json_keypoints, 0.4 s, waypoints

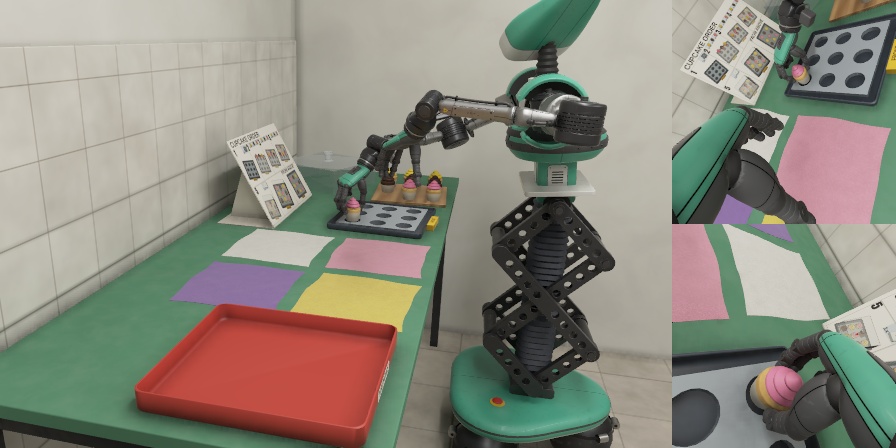R 583 88 56, 0 0 -100, 73 69 0, 43, tips 15 16 124, 24 75 126, 7 73 125, -10 42 59, -22 41 54. L 396 370 233, -1 1 -100, -70 72 1, 96, tips 15 12 123, 21 -106 124, 4 -106 125, -13 -107 122, -28 -104 102. Base. Camera 241 1885 585, 20 -93 -30, -98 -22 2
{"right": {"points": [582.9, 87.9, 176.5, 560.5, 66.2, 56.4, 606.2, 109.4, 56.5], "thumb": [15.2, 16.1, 124.2], "index": [24.2, 74.7, 125.8], "middle": [6.7, 73.4, 125.4], "ring": [-9.8, 41.7, 58.7], "little": [-21.7, 40.9, 53.6]}, "left": {"points": [396.6, 369.6, 353.4, 355.6, 412.0, 233.9, 436.4, 328.8, 232.9], "thumb": [15.1, 12.0, 123.1], "index": [21.1, -105.7, 124.2], "middle": [4.0, -106.3, 125.3], "ring": [-12.5, -106.8, 121.6], "little": [-28.1, -104.4, 102.2]}, "base": [0.0, 0.0, 0.000]}

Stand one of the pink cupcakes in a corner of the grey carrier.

{"right": {"points": [582.0, 87.4, 162.0, 564.8, 70.8, 41.9, 599.9, 104.0, 42.0], "thumb": [16.2, 22.2, 124.2], "index": [24.0, 72.0, 125.5], "middle": [6.6, 70.3, 124.6], "ring": [-9.9, 41.2, 59.3], "little": [-21.4, 40.9, 53.6]}, "left": {"points": [396.6, 369.5, 353.5, 355.6, 411.9, 234.0, 436.4, 328.7, 233.0]}, "base": [0.0, 0.1, 0.000]}
